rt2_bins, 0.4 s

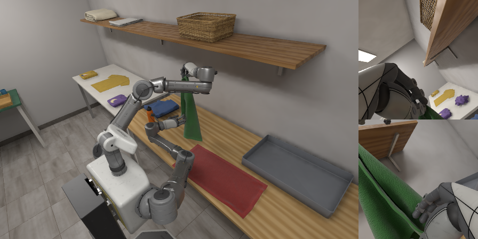R 650 229 329, 96 21 -17, 24 -95 21, 37, tips 14 24 134, 25 77 135, 6 78 135, -11 78 132. L 710 193 626, 13 65 -75, -14 -73 -67, 0, tips 19 -50 132, 27 -61 136, 6 -61 135, -11 -54 132. Base. Camera -118 -634 1131, 53 61 -58, 70 -70 -9

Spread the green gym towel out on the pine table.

0 148 126 126 128 127 118 165 128 128 128 128 128 128 128 128 128 128 128 128 128 128 128 128 128 128 255 128 128 128 128 128 128 128 128 128 128 128 128 128 128 128
